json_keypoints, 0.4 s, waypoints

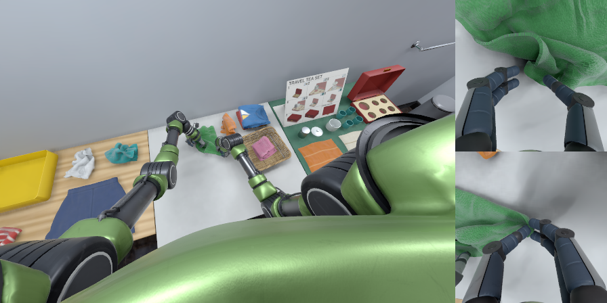R 492 -100 817, 0 0 -100, -83 -56 0, 0, tips 0 -9 145, 12 5 148, -12 4 147. L 597 46 814, 0 1 -100, -56 -83 -1, 38, tips 0 28 145, 12 -27 147, -12 -27 146. Base. Camera 94 -17 1682, 42 -12 -90, -27 -96 0
{"right": {"points": [492.7, -100.2, 936.6, 500.6, -94.8, 816.5, 484.1, -106.0, 816.6], "thumb": [0.0, -9.0, 145.4], "index": [11.5, 4.7, 147.7], "middle": [-11.5, 4.4, 146.8]}, "left": {"points": [596.2, 45.3, 934.2, 580.6, 22.1, 813.9, 612.8, 70.3, 814.4], "thumb": [0.0, 28.2, 145.3], "index": [11.5, -26.7, 146.6], "middle": [-11.5, -26.9, 146.5]}, "base": [0.0, 0.0, 0.000]}

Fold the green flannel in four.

{"right": {"points": [492.6, -100.1, 936.6, 500.5, -94.6, 816.5, 484.0, -105.9, 816.6], "thumb": [0.0, 18.9, 128.5], "index": [11.5, -19.8, 133.1], "middle": [-11.5, -18.1, 133.7]}, "left": {"points": [595.7, 43.3, 916.6, 578.4, 21.0, 796.4, 613.6, 67.3, 796.8], "thumb": [0.0, 28.3, 145.3], "index": [11.5, -26.6, 147.0], "middle": [-11.5, -27.1, 146.5]}, "base": [0.0, 0.1, 0.000]}
